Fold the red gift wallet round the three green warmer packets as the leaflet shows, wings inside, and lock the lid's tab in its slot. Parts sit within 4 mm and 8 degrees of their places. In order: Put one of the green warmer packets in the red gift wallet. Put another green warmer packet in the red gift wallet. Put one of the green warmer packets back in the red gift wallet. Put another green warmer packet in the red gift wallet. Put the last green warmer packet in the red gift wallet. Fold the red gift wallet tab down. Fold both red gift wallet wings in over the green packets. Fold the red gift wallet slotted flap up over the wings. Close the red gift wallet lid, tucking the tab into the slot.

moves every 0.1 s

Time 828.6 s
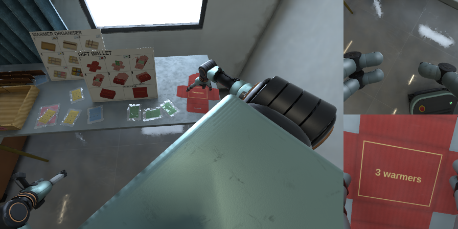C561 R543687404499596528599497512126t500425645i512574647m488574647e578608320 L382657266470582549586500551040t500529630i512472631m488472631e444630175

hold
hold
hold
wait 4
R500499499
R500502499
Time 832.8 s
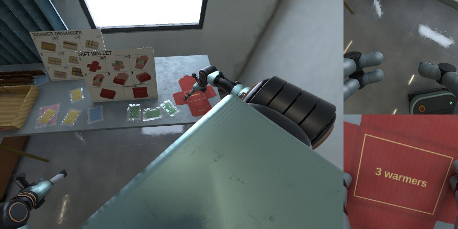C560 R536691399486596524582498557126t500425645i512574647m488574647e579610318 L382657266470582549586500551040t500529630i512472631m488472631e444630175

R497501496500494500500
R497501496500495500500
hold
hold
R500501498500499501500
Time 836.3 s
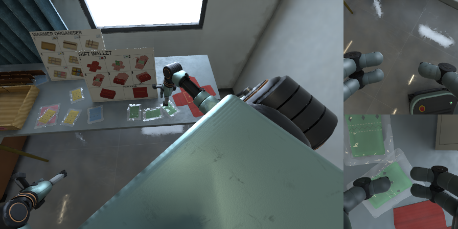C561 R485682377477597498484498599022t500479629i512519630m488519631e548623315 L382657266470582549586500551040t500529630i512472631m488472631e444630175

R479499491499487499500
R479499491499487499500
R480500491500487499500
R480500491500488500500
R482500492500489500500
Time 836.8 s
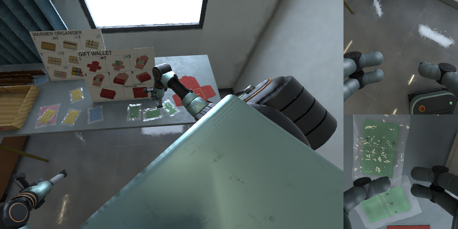C561 R475682372480598492462499592023t500479629i512520630m488519631e537624314 L382657266470582549586500551040t500529630i512472631m488472631e445630175

R484500493500490499500
R487499494500492499500
R491499495500494500500
R496499497
R499499498500499500500
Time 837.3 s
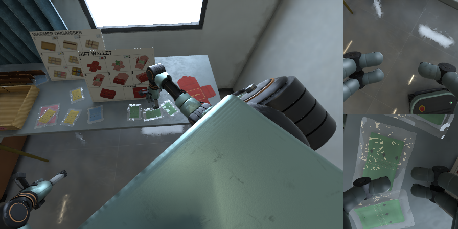C561 R470682370481598490452500588023t500479629i512520630m488519631e530623313 L382657266470582549586500551040t500529630i512472631m488472631e445630175

hold
hold
hold
R498507498
R497516497500499500500
R496521496
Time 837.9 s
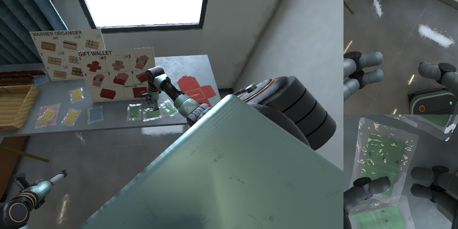C561 R469687370482598490451500587023t500479629i512520630m488519631e529623313 L382657266470582549586500551040t500529630i512472631m488472631e445630175

R497521497
R499518498
R500514499
R501507499
R501502499
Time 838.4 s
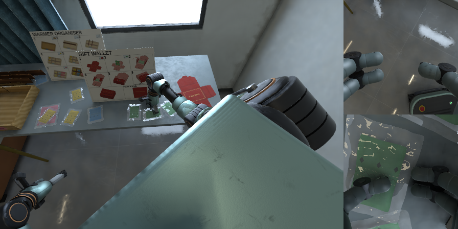C561 R468694369482598490451500587023t500479629i512520630m488519631e526623313 L382657266470582549586500551040t500529630i512472631m488472631e445630175

hold
hold
hold
R500501500
R500503500
R500502499
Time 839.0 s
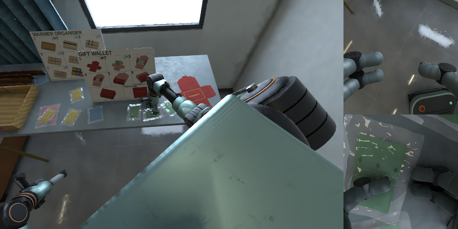C560 R468695369482598490451500587023t500479629i512520630m488519630e526623313 L382657266470582549586500551040t500529630i512472631m488472631e445630175

R500501499
hold
Rt500505500i500496500m500497501
Ri500495500m500496500
hold
Rt500503500i500495500m500496500
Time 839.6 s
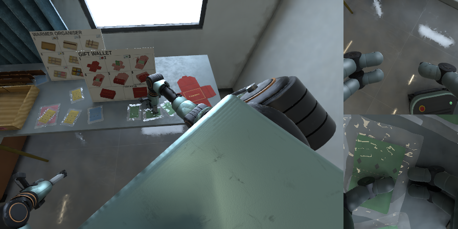C560 R468695369482598490451500587014t500484629i512515630m488515630e526623313 L382657266470582549586500551040t500529630i512472631m488472631e445630175

Rt500502501i500495500m500496501
Rt500502501i500495500m500496501
Rt500503501i500495500m500496501
Rt500504500i500495500m500495500
Rt500504500i500495500m500495500
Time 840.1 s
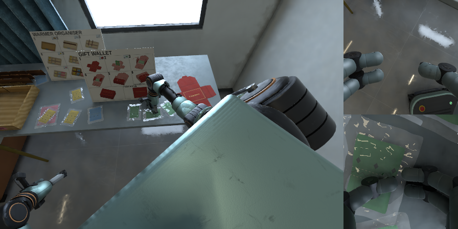C560 R468695369482598490451500587004t500488630i512508631m488511630e526623313 L382657266470582549586500551040t500529630i512472631m488472631e445630175

Rt500504500i500495500
Rt500505499i500495500m500495500
Rt500505499i500495500
Rt500501499i500495500m500495500
Rt500502498i500499499m500498499
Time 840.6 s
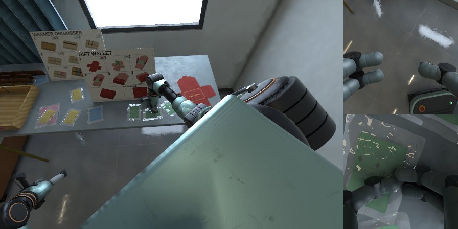C560 R467695369482598490451500587000t500490630i512502631m488508631e526623313 L382657266470582549586500551040t500529630i512472631m488472631e445630175

Rt500504497i500498498m500497498
Rt500505497
Rm500497499
hold
R501500500
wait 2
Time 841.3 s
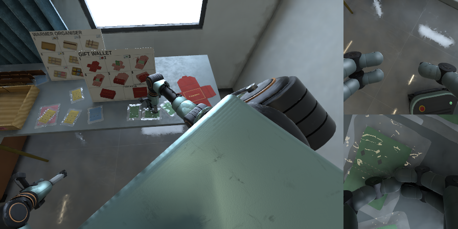C560 R468695369482598490451500587000t500492629i512501630m488507630e526623313 L382657266470582549586500551040t500529630i512472631m488472631e445630175

R501501500
hold
R501500500
hold
hold
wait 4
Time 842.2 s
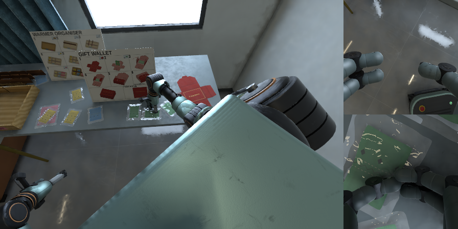C560 R468695370482598490451500587000t500492629i512501630m488506629e526623313 L382657266470582549586500551040t500529630i512472631m488472631e445630175

hold
hold
R500496499498497499500
R498493498497494498500t500504498m500498500
R496489498496492498500t500503498
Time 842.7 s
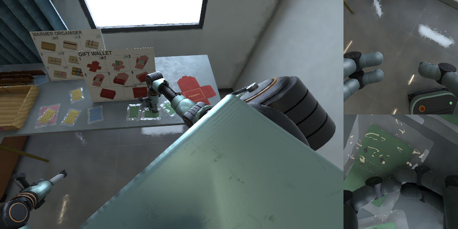C561 R467694369484598487448502585000t500492629i512501630m488507630e524622314 L382657266470582549586500551040t500529630i512472631m488472631e444630175

R497487497495491497500t500502499i500499500m500499499
R499484496495490497500
R501482493495488498500m500499499
R502480491496485499500i500499500
R503479489496483500500
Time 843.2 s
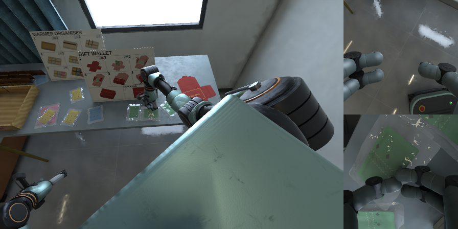C561 R467686366491597477431511572000t500492630i512502630m488507630e520619317 L382657266470582549586500551040t500529630i512472631m488472631e445630174

R504478488496485501500
R504477487496487502500
R504476485496490502500
R504476484496493503500
R504477486497495503500
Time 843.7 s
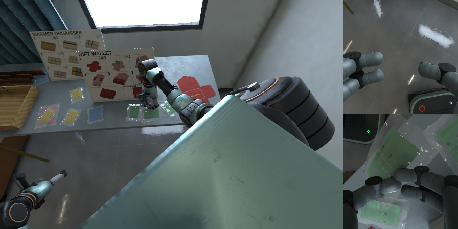C561 R469675359494595469417512555000t500492630i512501630m488507630e523621315 L382657266470582549586500551040t500529630i512472631m488472631e445630174

R503482489497497503500m500498500
R501489494
R501496497
hold
hold
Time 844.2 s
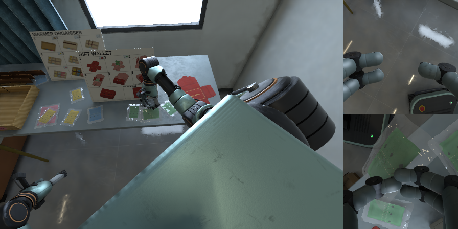C561 R469670356492594466416512552000t500492630i512501630m488506630e524622315 L382657266470582549586500551040t500529630i512472631m488472631e445630175

hold
hold
hold
hold
hold
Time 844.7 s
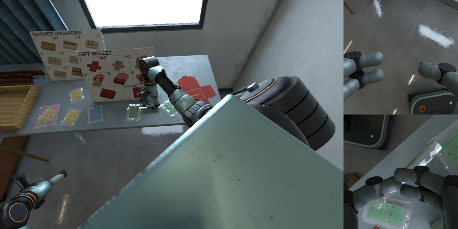C561 R469670356492594466416512552000t500492630i512501630m488506630e524622315 L382657266470582549586500551040t500529630i512472631m488472631e445630175

hold
hold
hold
hold
hold
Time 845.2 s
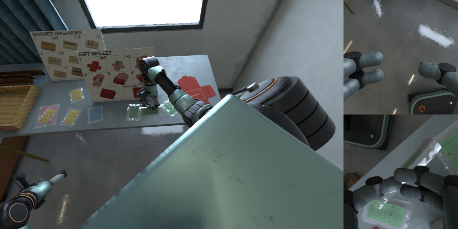C561 R469670356492594466416512552000t500492630i512501630m488506630e524622315 L382657266470582549586500551040t500529630i512472631m488472631e445630175

hold
hold
hold
hold
hold
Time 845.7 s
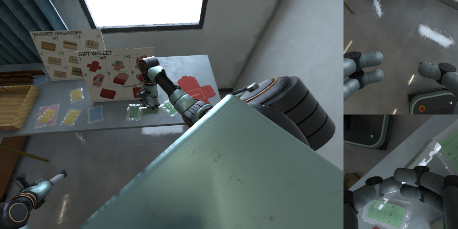C561 R469670356492594466416512552000t500492630i512501630m488506630e524622315 L382657266470582549586500551040t500529630i512472631m488472631e445630175

hold
hold
hold
hold
hold
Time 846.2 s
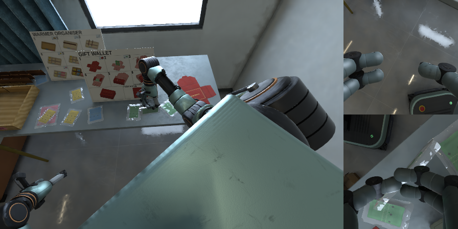C561 R469670356492594466416512552000t500492630i512501630m488506630e524622315 L382657266470582549586500551040t500529630i512472631m488472631e445630175

hold
hold
hold
hold
hold
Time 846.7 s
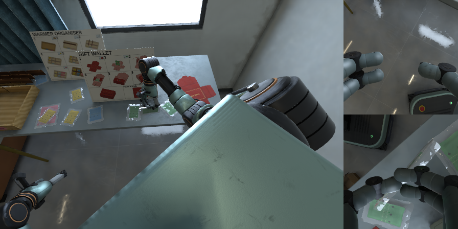C561 R469670356492594466416512552000t500492630i512501630m488506630e524622315 L382657266470582549586500551040t500529630i512472631m488472631e445630175

hold
hold
hold
hold
hold
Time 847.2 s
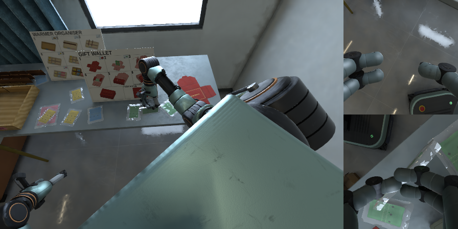C561 R469670356492594466416512552000t500492630i512501630m488506630e524622315 L382657266470582549586500551040t500529630i512472631m488472631e445630175

hold
hold
hold
hold
hold
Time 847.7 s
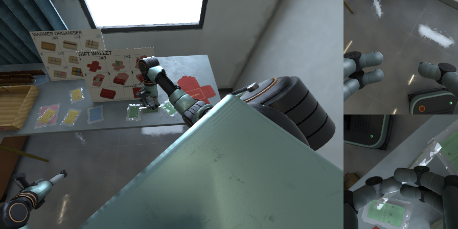C561 R469670356492594466416512552000t500492630i512501630m488506630e524622315 L382657266470582549586500551040t500529630i512472631m488472631e445630175

hold
hold
hold
hold
hold
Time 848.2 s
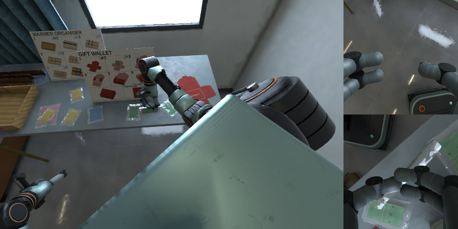C561 R469670356492594466416512552000t500492630i512501630m488506630e524622315 L382657266470582549586500551040t500529630i512472631m488472631e445630175

hold
hold
hold
hold
hold
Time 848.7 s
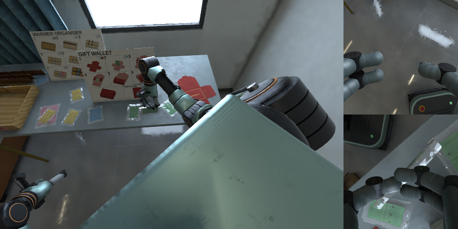C561 R469670356492594466416512552000t500492630i512501630m488506630e524622315 L382657266470582549586500551040t500529630i512472631m488472631e445630175

hold
hold
R504498502501503500500
R508498504501508499500
R512498507501513498500
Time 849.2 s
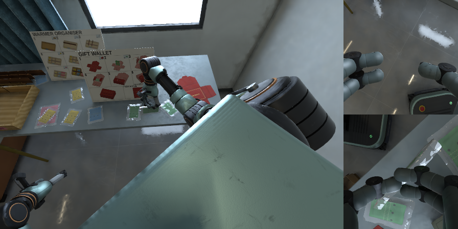C561 R471670357491594467419512557000t500492629i512501630m488506630e526622315 L383657266470582549586500551040t500529630i512472631m488472631e445630175

R515497509502516498500
R517497511502518498500
R517497511502518498500
R517497511502519498500
R516497511503519498500
